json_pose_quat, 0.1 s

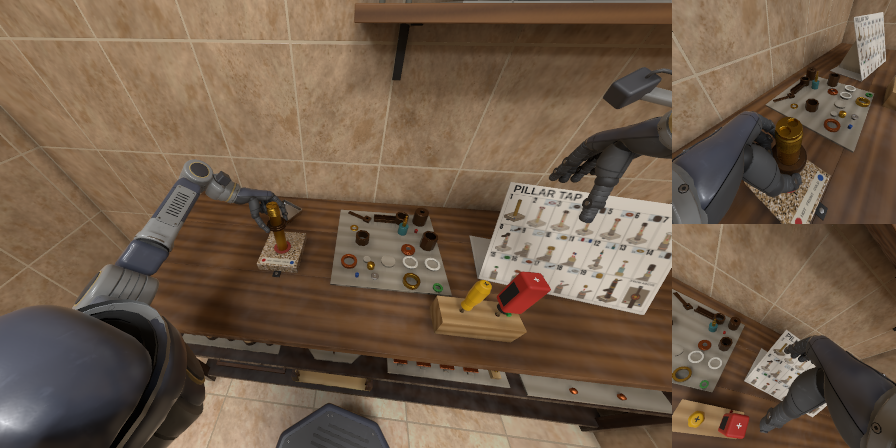R 532 -260 388, 0 0 -100, 100 0 0, 96, tips 15 -12 123, 21 106 124, 4 106 125, -13 107 122, -28 104 102. L 524 352 145, -22 -53 -82, -92 40 -1, 35, tips 16 -12 124, 15 -79 125, 6 -45 63, -10 -43 56, -22 -42 51. Base. Head 18 44. Camera 112 26 615, 68 22 -70, 31 -95 0
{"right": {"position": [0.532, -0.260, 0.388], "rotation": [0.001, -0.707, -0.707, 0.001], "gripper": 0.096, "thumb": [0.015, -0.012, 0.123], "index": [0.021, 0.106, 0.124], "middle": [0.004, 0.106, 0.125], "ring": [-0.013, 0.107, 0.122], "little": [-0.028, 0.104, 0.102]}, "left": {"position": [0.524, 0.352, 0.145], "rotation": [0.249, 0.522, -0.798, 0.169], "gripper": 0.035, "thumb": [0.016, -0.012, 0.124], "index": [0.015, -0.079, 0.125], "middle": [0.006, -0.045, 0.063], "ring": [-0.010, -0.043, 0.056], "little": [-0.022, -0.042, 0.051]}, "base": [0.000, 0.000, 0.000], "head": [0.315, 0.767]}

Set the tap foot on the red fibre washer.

{"right": {"position": [0.531, -0.260, 0.388], "rotation": [0.001, -0.707, -0.707, 0.000]}, "left": {"position": [0.524, 0.352, 0.110], "rotation": [0.248, 0.522, -0.798, 0.169], "gripper": 0.019, "thumb": [0.016, -0.031, 0.121], "index": [0.017, -0.061, 0.122]}}
